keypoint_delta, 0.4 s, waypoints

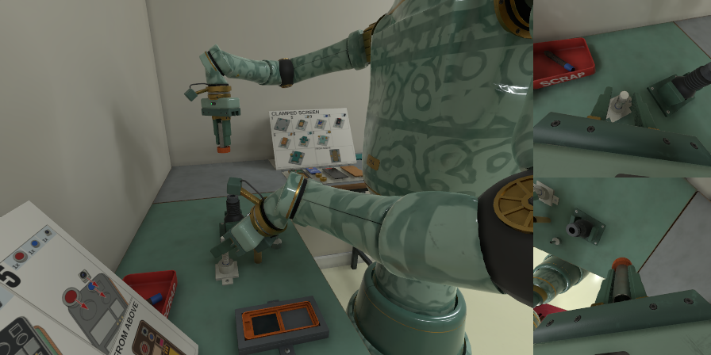R -131 143 739, 1 100 0, -80 0 60, 22. L -96 307 451, -69 64 33, 43 0 90, 36. Base. Camera 374, -1 33 94, 100 2 0

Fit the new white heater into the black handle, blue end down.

R500500500495500504505500496 L498502501 B500500500
